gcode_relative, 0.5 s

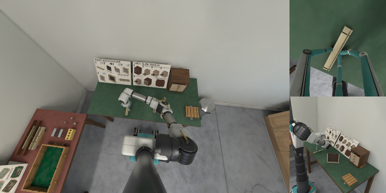R 376 238 12, 0 0 -100, 0 -100 0, 19, tips 0 -26 199, 7 9 195, -3 10 196. Base. Camera 36 5 1181, 40 5 -92, 12 -99 0

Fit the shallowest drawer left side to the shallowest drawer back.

G91 G1 X-0.3 Y-0.4 Z36.4 A0.0 B0.0 C0.0 S3.7
M100 (thumb) 0.0 -1.0 0.4
M100 (index) 7.0 -2.5 2.3
M100 (middle) -8.3 -4.3 2.5
